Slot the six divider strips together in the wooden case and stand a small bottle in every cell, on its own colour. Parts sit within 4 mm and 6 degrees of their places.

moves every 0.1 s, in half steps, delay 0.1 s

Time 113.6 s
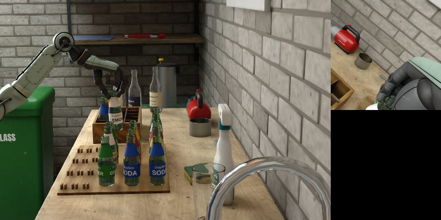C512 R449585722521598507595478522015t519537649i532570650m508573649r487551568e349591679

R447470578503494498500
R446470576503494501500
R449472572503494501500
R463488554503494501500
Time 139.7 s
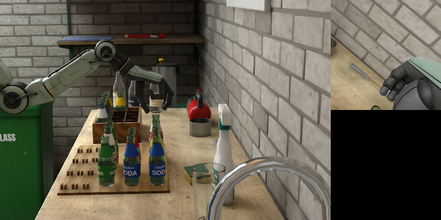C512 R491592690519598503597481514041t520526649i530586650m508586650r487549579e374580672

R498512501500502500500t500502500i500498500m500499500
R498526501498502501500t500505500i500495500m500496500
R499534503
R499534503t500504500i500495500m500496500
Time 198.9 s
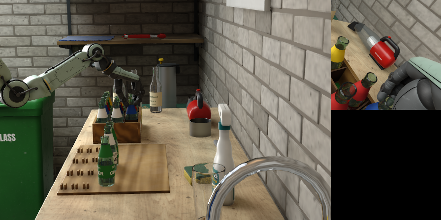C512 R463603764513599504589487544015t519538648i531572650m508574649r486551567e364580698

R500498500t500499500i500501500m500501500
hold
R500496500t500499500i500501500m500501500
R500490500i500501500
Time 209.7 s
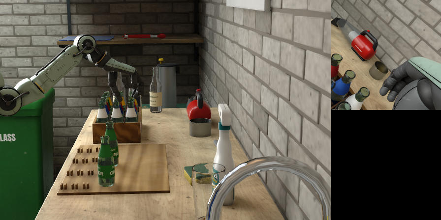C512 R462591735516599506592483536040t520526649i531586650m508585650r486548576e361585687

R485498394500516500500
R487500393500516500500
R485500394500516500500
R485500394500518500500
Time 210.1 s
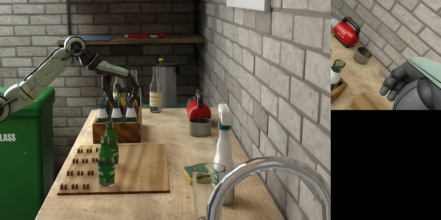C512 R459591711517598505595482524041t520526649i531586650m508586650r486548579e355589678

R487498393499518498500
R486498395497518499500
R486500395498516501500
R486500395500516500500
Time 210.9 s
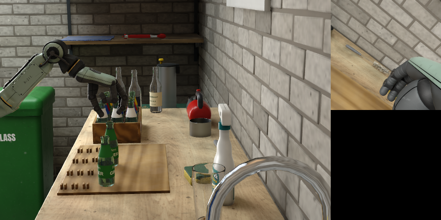C512 R453591668519598500598481501041t520526649i531586650m508586650r486548580e344593666

hold
R500500500
hold
R500500500t500502500i500499500m500498500
R498512501t500505500i500496500m500495500
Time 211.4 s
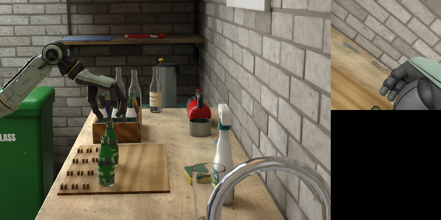C512 R453592666519598500598481500041t520526649i531586650m508586650r486548580e344593665

R498526501
R498532501501502497500t500504500i500496500m500495500
R498534501t500504500i500496500m500495500
R498532501500500500500i500496500m500495500
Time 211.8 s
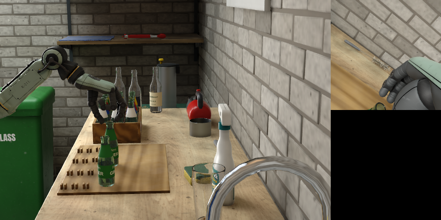C512 R453597666519598500598481499032t520531649i531582650m508581650r486548580e340594665

R500526500t500504500i500496500m500495500
R500516500t500504500i500496500m500495500
Rt500504500i500496500m500495500
Rt500504500i500496500m500498500
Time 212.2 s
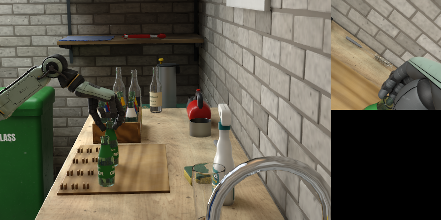C512 R453603666519598500598481499022t520535649i531577650m508575650r486548580e337594666

Rt500499500i500496500m500501500
Ri500495500
Rt500508498i500498499m500495498r500500499
Rt501515496i499496498m500492497r500500496
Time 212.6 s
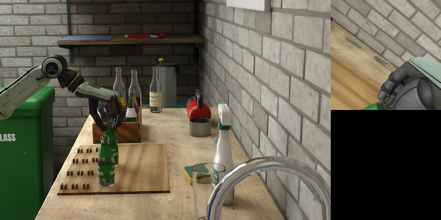C512 R453603666519598500598481499021t520535649i531574650m508575650r486548580e337594666

Rt501512497i499499499m500494498
R500496500t501512497i499496499m500493498r500500496
R500476504t501514496i499494498m500492497r500500497
R500454514500498500500r500500497
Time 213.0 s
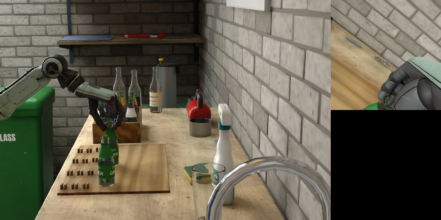C512 R453603666519598500598481499017t520537648i531574650m508574650r486548576e337594666

R497444544500494500500t500515496r500501497
R495442574502492499500t500516495i499494498m499492496r500501497
R494440589502490499500t501518495i499493498m499491497r500501497
R493442591502490499500t501520494i499492498m499490496r500501497
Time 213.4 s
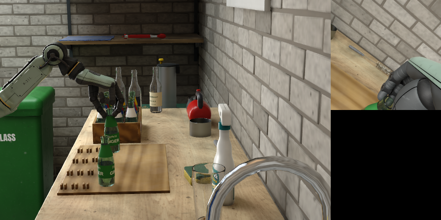C512 R452591676520598501598480503016t520537648i531573649m508573650r486549572e343593667

R496442588502490499500r500501497
R496442588502490499500r500501498
R494442589503490501500r500502498
R494442589503490501500
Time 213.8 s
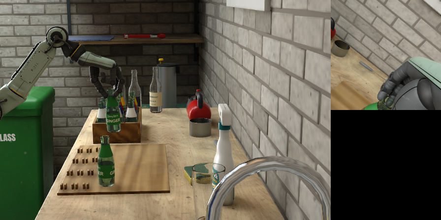C512 R451578696521598503597479510016t520538648i531573650m508573650r486550568e351590673

R494442589502490499500
R494444589500490500500
R495450590502490499500
R496454595502488499500
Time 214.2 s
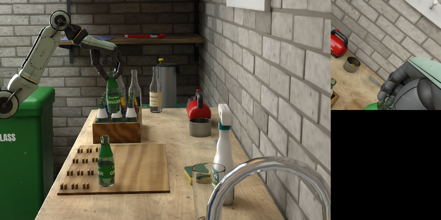C512 R450566716521598505596479517016t520538648i531573650m508573650r486552567e362585684

R493466599502488499500
R493480601502490499500
R494492603502490499500
R495498605502490499500
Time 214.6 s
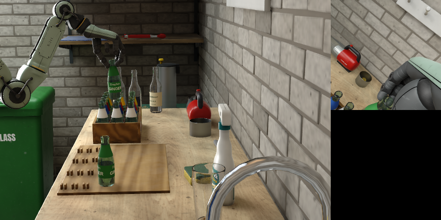C512 R449559735521598507595478524016t520538648i531573650m508573650r486552567e367579695

R493498606503490498500
R492498604503490498500
R494500603503490498500
R494502603503490498500
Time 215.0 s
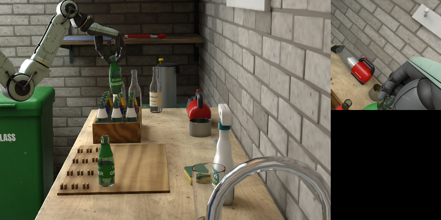C512 R447559762521597510592477532016t520538648i531573650m508573650r486552567e367575706

R494512600502490499500
R495528593502490499500
R495560564503490498500
R499584532503492498500
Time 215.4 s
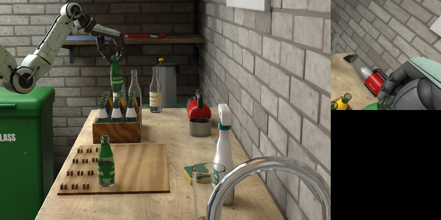C512 R446562784520597512590477538016t520538648i531573650m508573650r486552567e366571715

R501578509503494498500
R500556500
R500530496
R501510497
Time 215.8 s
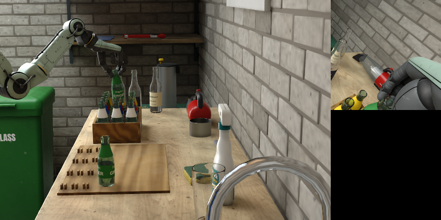C512 R446577789521597514587475542016t520538648i531573650m508573650r486552567e361576711

hold
hold
hold
hold
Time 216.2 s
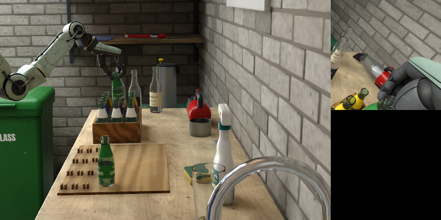C512 R446579789521597514587475542016t520538648i531573650m508573650r486552567e360576710

R495518496502500496500t500519494
R492536495506500494500
R495538496504500495500
R499528498
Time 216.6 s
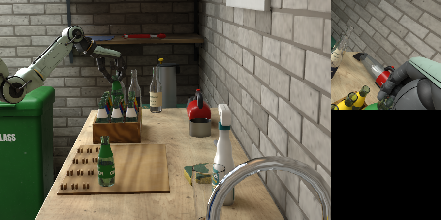C512 R445583788523596516587473541016t520538648i531573650m508573650r486552567e357579708

R496520498
R495512496
R501508502498500501500
R507516507496500505500
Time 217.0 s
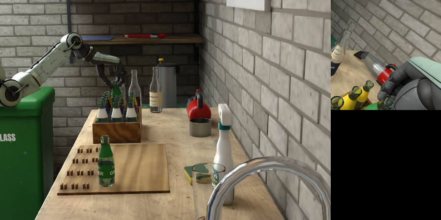C512 R445588788524596516587471541016t520538648i531573650m508573650r486552567e355581705

R514534515489500509500
R518550517487500513500
R511554514490500511500
R504546507494500506500
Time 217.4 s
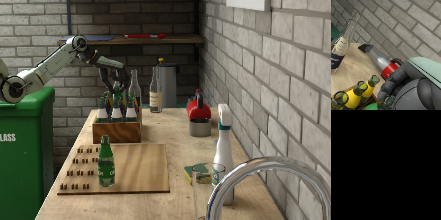C512 R447596790517598510588480543016t520538648i531573650m508573650r486552567e359578709

R501528502
R499512498
hold
hold
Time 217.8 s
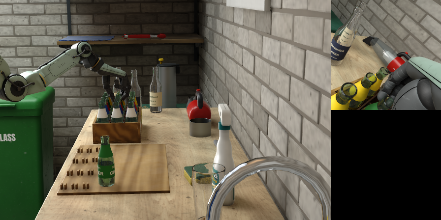C512 R448603791515599507589484543016t520538648i531573650m508573650r486552567e359577710

hold
hold
Rt500514496i499493498m500492497
Rt500505499i499498499m500497499
R500498500t500499500i500501500m500501500
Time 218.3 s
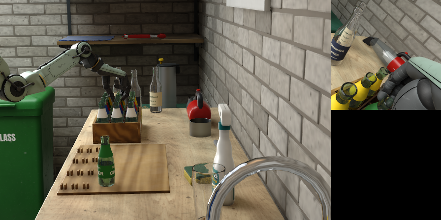C512 R448603791515599507589484543016t520538648i531573650m508573650r486552567e359577709

R500496500
R500496500i500501500m500501500
R500490500t500500499i500501500m500501500
R500472500t500498500i500503500m500503500
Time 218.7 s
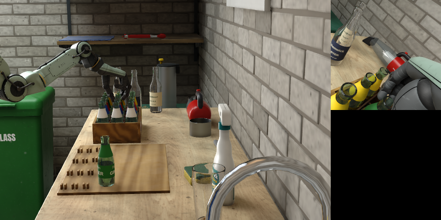C512 R448603791515599507589484543020t520536649i531574650m508575650r486552567e359577709

R500456496t500493500i500508500m500508500r500498504
R500454469498504501500t500490500i500510500m500510499r500498506
R502462440498508501500i500509500r500499506
R504478412500510500500t499496500m500504500r500499507
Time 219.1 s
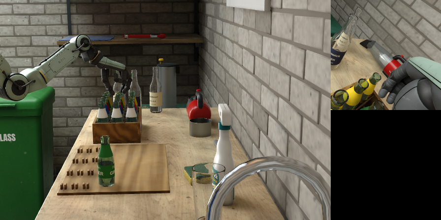C512 R448596790515599507589484543029t520532649i531580650m508580650r486551569e360577710

R504492396499514498500i500501500r500499506
R504500389499516498500r500498505
R505500391500514500500r500499503
R503502392498514501500
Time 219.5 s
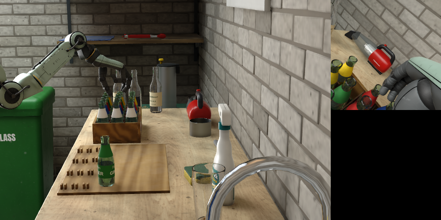C512 R449591767517598506593482533041t519526649i531586650m508586650r486549578e357583700

R505502391498514501500
R505500391498514501500
R504500389498516501500
R505500391497516499500
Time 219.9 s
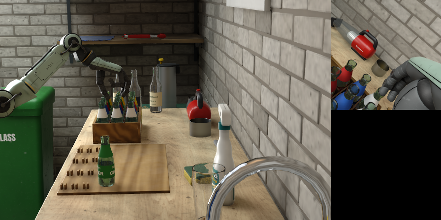C512 R450591743517598504596483523041t519526649i531586650m508586650r486548579e353588689

R505500391497514499500
R505500391500514500500
R505500391500516500500
R504500394497516499500
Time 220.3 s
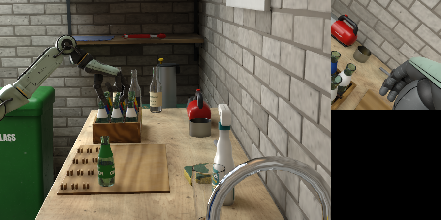C512 R451591718518598503598482513041t519526649i531586650m508586650r486548579e349591680

R503500392497514499500
R505500391498514501500
R505500391500516500500
R506498393499516498500
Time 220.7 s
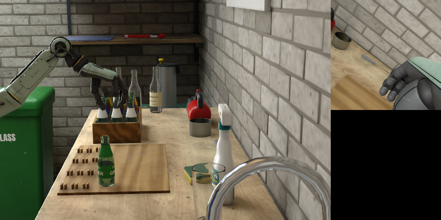C512 R452591694518598500598482502041t519526649i531586650m508586650r486548579e345592673

R504498394497514499500
R504500394498514501500
R503500392500516500500
R505498391499516498500
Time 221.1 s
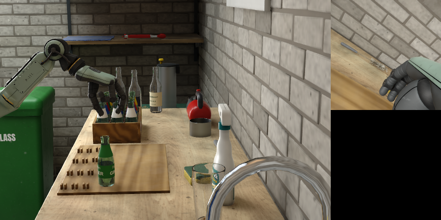C512 R453591669518598498598482491041t519526649i531586650m508586650r486548579e345593667

R506498393497514499500
R504500394497514499500
R504500394499514498500
R506498393499516498500
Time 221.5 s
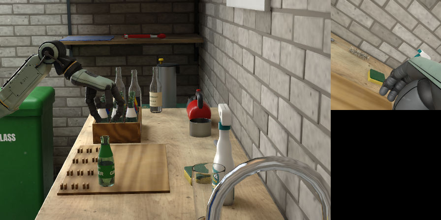C512 R454591645518598496596482480041t519526649i531586650m508586650r486548579e346592661

R504498396498514501500
R502506421498512501500
R503512451499508498500
R501510478499504498500
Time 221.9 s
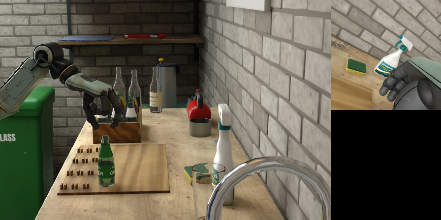C512 R455591623518598495594482470041t519526649i531586650m508586650r486548579e349591655

hold
hold
hold
R498514501t500502500i500498500m500498500
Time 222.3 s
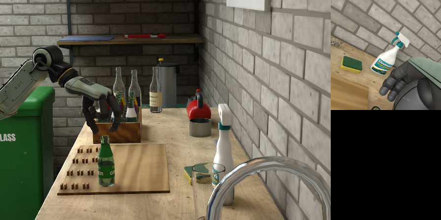C512 R455592620518598494593481469041t519526649i531586650m508586650r486548579e349591655

R499528503t500505500i500495500m500495500
R499534503m500495500
R498534501t500504500i500495500m500495500
R498532501t500504500i500495500m500495500
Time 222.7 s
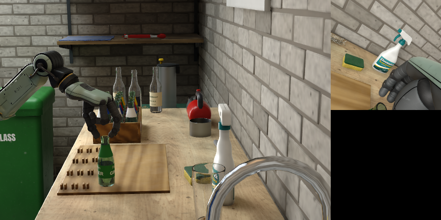C512 R455597621518598494593481469033t519530649i531582650m508582650r486548579e346592656

R500528500t500504500i500495500m500495500
R500516500t500504500i500495500m500495500
Rt500504500i500495500m500495500
Rt500504500i500495500m500495500
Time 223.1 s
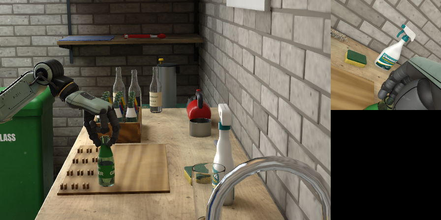C512 R455603621518598494593481469023t520534649i531576650m508576650r486548579e343592657

Rt500499500i500495500m500500499
Rt500501500i499499500m500498499
Rt501509498i499497499m500495498r500500499
Rt501517495i499495497m500492497r500500496
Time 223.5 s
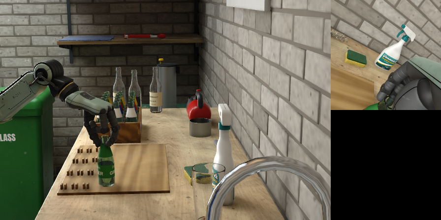C512 R454603621518598494593481469020t519534649i531572650m508575650r486548579e343592657

Ri499494497
R500496500t501515496i499493498m500492497r500500496
R500476504r500500497
R501456513r500500497
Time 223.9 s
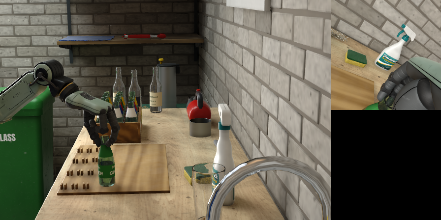C512 R454603621518598494593481469016t520537648i531572649m508574650r486549575e343592657

R503450546500494500500t501517495i498492498m499491497r500501497
R505452579501488502500t501519494i498492497m499491496r500501497
R506454593502488503500t501521494i498491497m499490496r500501497
R506454596502488503500m500490496r500501497
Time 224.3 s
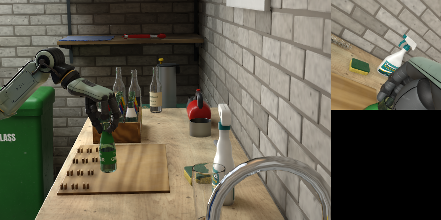C512 R455593631518598495594481473016t520537649i531571650m508573650r486549572e347592658

R507454595501486502500r500501497
R506454593501486502500r500501498
R506454593504488502500
R506454596504488502500
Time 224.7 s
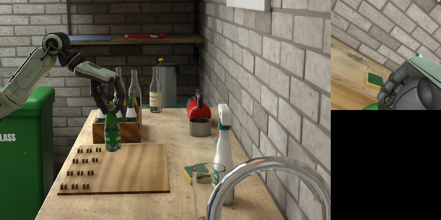C512 R457583652517599497597483482016t520537649i531571650m508573650r486551568e353590662

R507456595503486501500
R506456593503486501500
R506454593504488502500
R506454593504488502500
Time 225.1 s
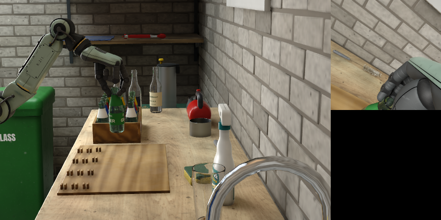C512 R458575670516599500598484490016t520537649i531571650m508573650r486551568e362586668

R506454593501486502500
R506456596501486502500
R506462596503488501500
R507468597504488502500
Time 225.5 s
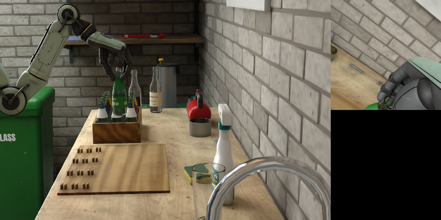C512 R459564694514599503599486500016t520537649i531572650m508573650r486551568e372581677

R506478600504486502500
R506486600503486501500
R507494602503486501500
R505496603503488501500t500520493r500501500
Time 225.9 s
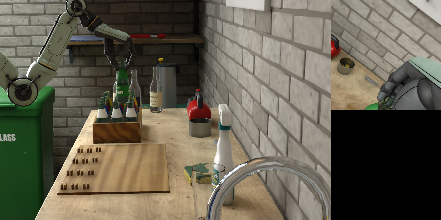C512 R461559717513599506599487510016t520537649i531571650m508573650r486551568e377575688

R505498603503488501500
R505498603503486501500
R505500603503486501500
R507498602504488500500
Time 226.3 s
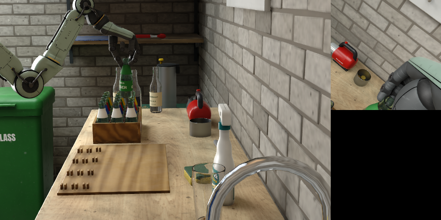C512 R462558740510599508597488520016t520537649i531571650m508573650r486552568e378571698

R507498602504488500500
R508498603503488501500
R507498602503488501500
R507502602504488500500
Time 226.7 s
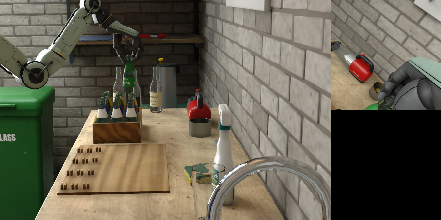C512 R464558763508599510595489529016t520537648i531571650m508573650r486552568e380564709

R508514599504486500500
R506530588503486501500
R505560561503490501500
R503582531504492500500
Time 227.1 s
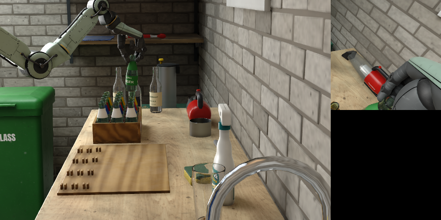C512 R465561783506599512592490537016t520537648i531571650m508573650r486552568e381557717

R501578509503494498500
R501554497503496498500
R501528494
hold
